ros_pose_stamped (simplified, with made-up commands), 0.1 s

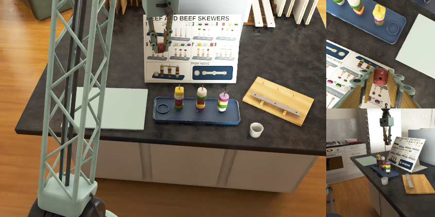R 786 -148 226, 1 1 -100, -35 94 1, 30. Camera -220 -251 1018, 65 6 -76, 9 -100 -1
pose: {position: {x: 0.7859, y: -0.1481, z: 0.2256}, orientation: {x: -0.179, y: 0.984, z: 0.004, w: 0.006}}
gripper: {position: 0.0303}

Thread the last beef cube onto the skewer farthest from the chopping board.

pose: {position: {x: 0.7585, y: -0.1991, z: 0.2246}, orientation: {x: -0.149, y: 0.989, z: 0.002, w: 0.001}}
gripper: {position: 0.0273}
